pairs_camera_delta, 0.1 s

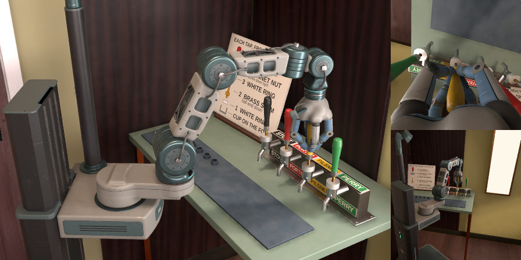R 343 44 1652, 2 89 46, 0 -46 89, 10, tips 0 -15 156, 15 0 156, 0 14 156, -15 0 156. Base. Camera 1011, -2 -89 -46

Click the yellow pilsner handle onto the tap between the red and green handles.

position x=+0 y=+5 z=+3 rotation rx=+0.0 ry=+0.0 rz=+0.1 grip=-10 thumb thumb_x=+0 thumb_y=+32 thumb_z=-24 index index_x=-44 index_y=+0 index_z=-39 middle middle_x=+0 middle_y=-45 middle_z=-42 ring ring_x=+45 ring_y=+0 ring_z=-40 | base forward=+0 left=+0 turn_left=+0.0
